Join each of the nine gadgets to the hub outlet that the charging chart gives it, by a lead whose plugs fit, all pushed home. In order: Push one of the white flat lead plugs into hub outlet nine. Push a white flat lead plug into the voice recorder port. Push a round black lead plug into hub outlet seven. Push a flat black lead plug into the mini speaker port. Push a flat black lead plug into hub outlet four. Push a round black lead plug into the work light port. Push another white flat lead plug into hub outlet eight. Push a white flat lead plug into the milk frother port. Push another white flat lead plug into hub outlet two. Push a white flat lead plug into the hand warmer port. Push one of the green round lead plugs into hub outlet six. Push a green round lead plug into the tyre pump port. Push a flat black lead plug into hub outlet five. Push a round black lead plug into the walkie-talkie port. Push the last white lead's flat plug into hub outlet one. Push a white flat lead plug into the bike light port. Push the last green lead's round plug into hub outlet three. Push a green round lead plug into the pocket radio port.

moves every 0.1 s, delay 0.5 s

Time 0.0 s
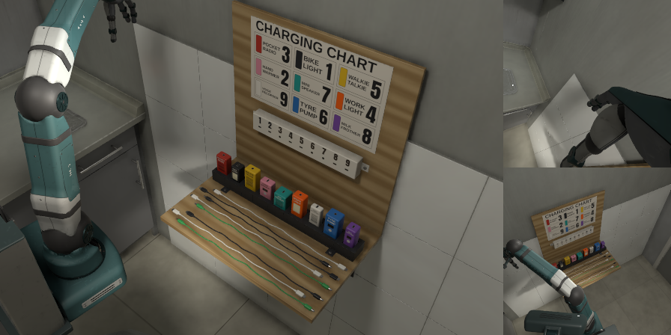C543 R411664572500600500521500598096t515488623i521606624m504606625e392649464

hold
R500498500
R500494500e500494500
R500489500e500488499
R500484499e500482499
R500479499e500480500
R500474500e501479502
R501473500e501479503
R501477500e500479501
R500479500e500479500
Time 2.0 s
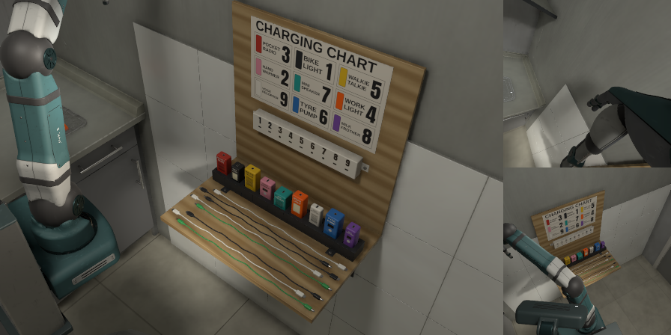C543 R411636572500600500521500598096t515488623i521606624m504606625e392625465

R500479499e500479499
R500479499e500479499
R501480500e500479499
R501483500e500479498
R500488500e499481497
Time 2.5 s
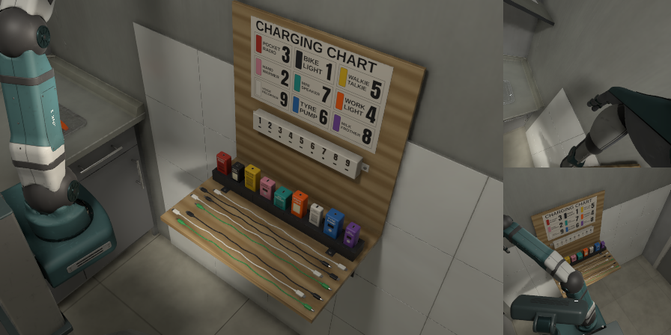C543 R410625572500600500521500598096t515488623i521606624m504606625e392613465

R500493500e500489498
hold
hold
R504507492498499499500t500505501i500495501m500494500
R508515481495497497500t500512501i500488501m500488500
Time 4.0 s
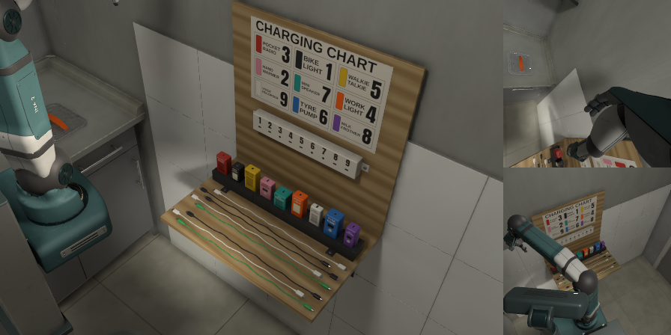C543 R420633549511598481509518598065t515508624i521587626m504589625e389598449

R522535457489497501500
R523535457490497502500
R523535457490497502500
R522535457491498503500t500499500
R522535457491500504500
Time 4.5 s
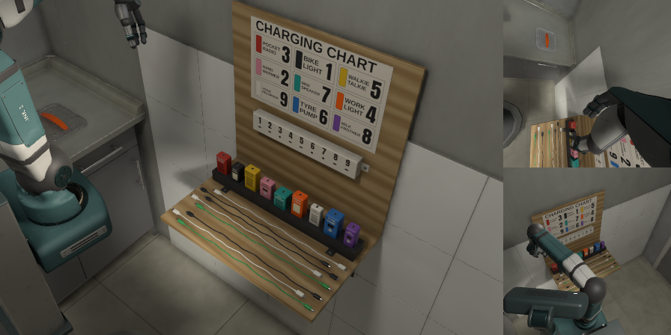C543 R430652526517591463501537593053t515515624i521582626m504584625e385598440

R522534458492500505500
R519527466494500505500
R514520475496501504500
R507510486
R503503495
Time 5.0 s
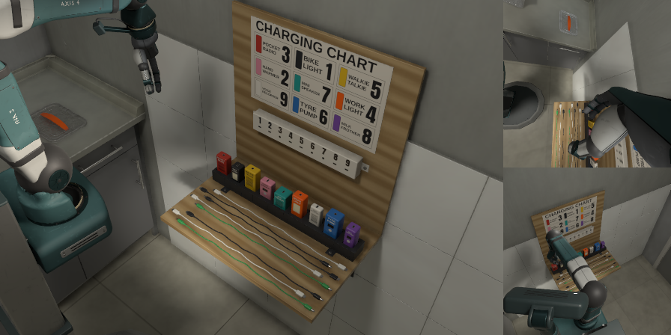C543 R440671502515584448495553585060t515510624i521584625m504584625e381598439

hold
hold
hold
hold
B500500505
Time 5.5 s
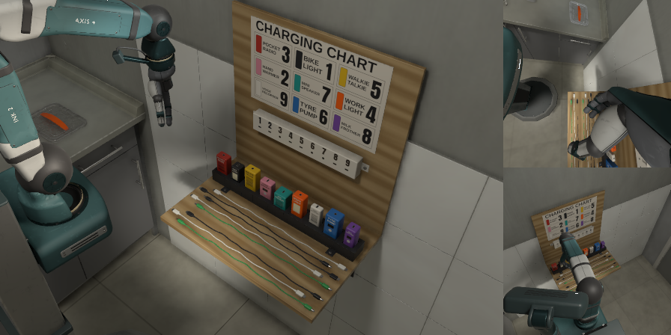C543 R447682489509581442492559580060t515509624i521584625m504584625e382598443

B499500514
B499500526
R499500500 B498500536
B498500545
R499500500500499500500 B498500553
B497500562
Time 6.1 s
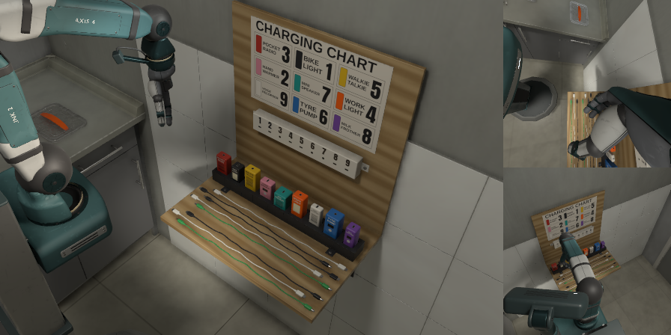C543 R447682489509581442491559580060t515509624i521584625m504584625e382598443

R500500501 B497500568
B497500573
B496500577
R500500500 B496500580
B496500582
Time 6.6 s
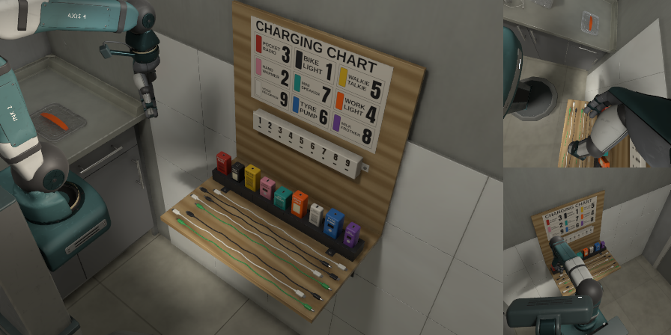C543 R437682499519581444478559578060t515509624i521584625m504584625e381598443

B496500582
B496500581
B497500578
B497500573
B496500568
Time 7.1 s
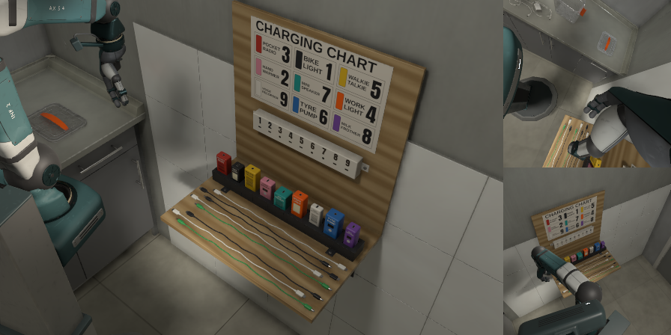C543 R416682512534581451457559569060t515509624i521584625m504584625e378598442

B497500562
B497500554
B498500545
B498500536
R501500500 B499500526
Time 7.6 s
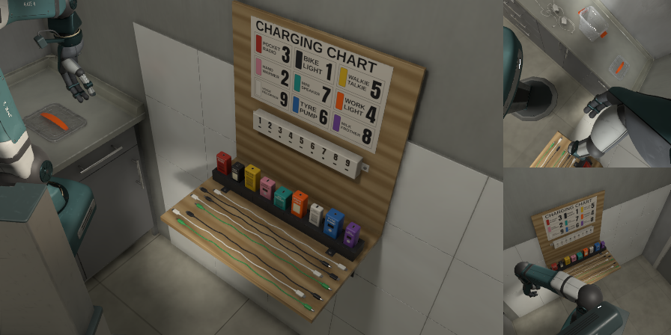C543 R392682518546581463440559554060t515509624i521584625m504584625e376598441

B499500515
R501500500 B501500505
B509500500
B522500499
B536500499
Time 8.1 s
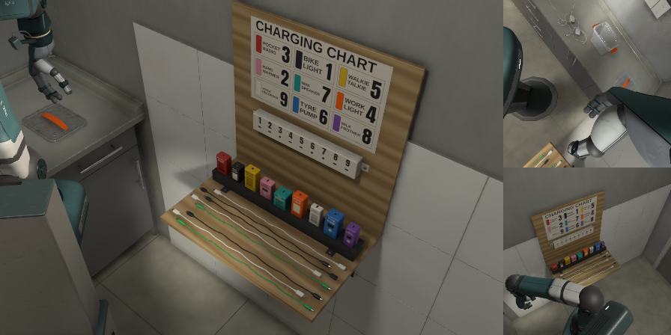C543 R377682518552581472431559542060t515509624i521584625m504584625e374598439

B548500499
B556500499
B561500499
B563500499
B561500499
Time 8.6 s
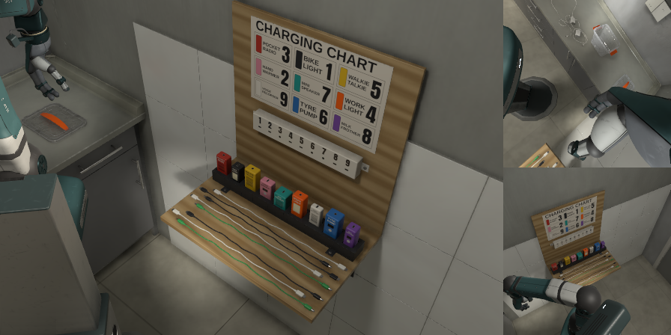C543 R375682523552581473430559541060t515509624i521584625m504584625e374598443

B556500500
B547500500
B536500500
B523500500
hold
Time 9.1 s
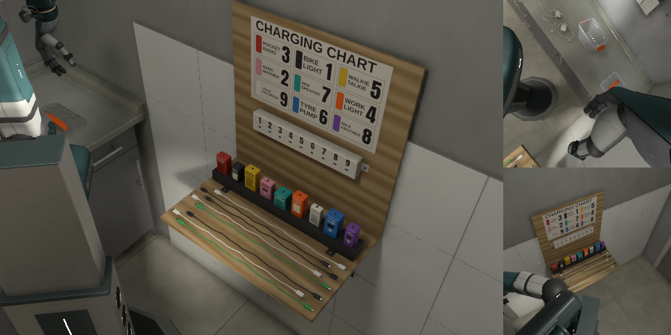C543 R372682555552581473431559541060t515509624i521584625m504584625e370598472

hold
hold
hold
hold
R500500501
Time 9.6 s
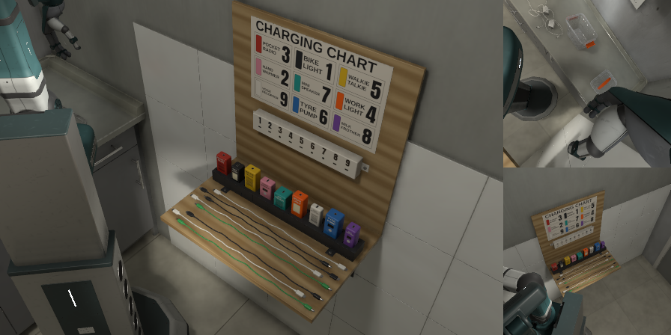C543 R370682575552581472431559541060t515509624i521584625m504584625e368598495

hold
hold
hold
R509506499500502500500
R519513497501505500500
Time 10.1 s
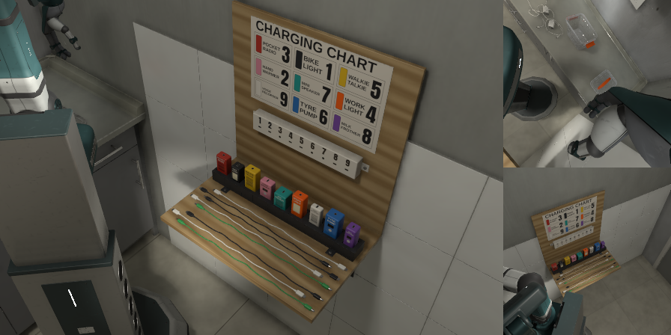C543 R370682575552581472431559541060t515509624i521584625m504584625e368598495

R530521496501509500500
R538525496502511500500
R542528496502512500500
R543529495502512499500
R543529495502511499500
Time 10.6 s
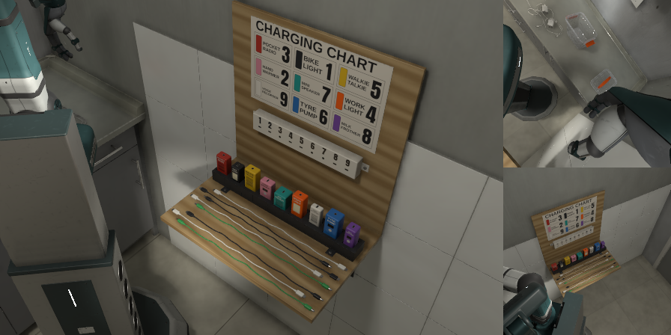C543 R372684574552581471431559543060t515509624i521584625m504584625e367598495

R544528495502511499500
R544529494502511499500
R544529494502511499500
R544529494502510499500
R544528495502509498500
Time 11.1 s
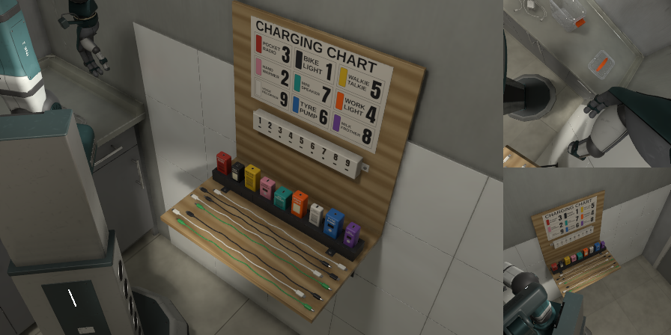C543 R392698571545581463442558558060t515509624i521584625m504584625e366598500

R543528495502508498500
R543529494501507498500
R543529493501507498500
R544529494502507498500
R544528494502506498500
